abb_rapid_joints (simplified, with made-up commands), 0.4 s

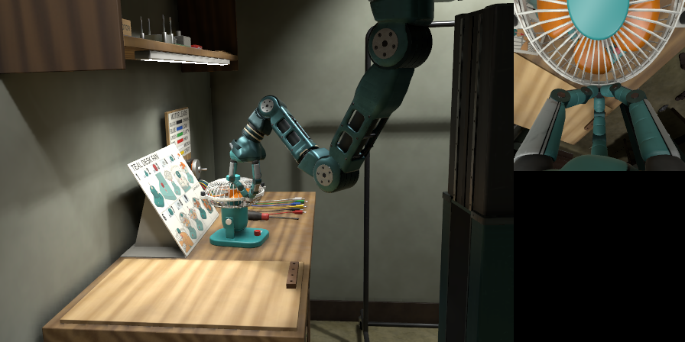R joints 47 24 108 28 -100 146, 414 -289 167, 0 -1 -100, -100 2 0, 7, tips 0 -11 151, 9 5 152, -11 7 151. Torso joints 772. Base. Camera 383 1102 495, 1 -98 -19, -100 0 -3
MoveAbsJ [47.4,24.0,107.9,28.2,-100.2,146.4], v10, fine, tool0;
g_MoveTo 6.6;
Set_thumb [0.0,-10.8,151.0];
Set_index [9.5,5.5,151.6];
Set_middle [-11.3,6.5,151.4];
Set_torso [772.0];
Set_base [0.0,0.0,0.0];

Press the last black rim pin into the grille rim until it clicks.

MoveAbsJ [47.3,24.1,108.1,28.1,-100.7,146.8], v10, fine, tool0;
g_MoveTo 15.5;
Set_thumb [0.0,6.7,140.6];
Set_index [-13.2,-7.3,134.9];
Set_middle [12.2,-7.5,134.4];
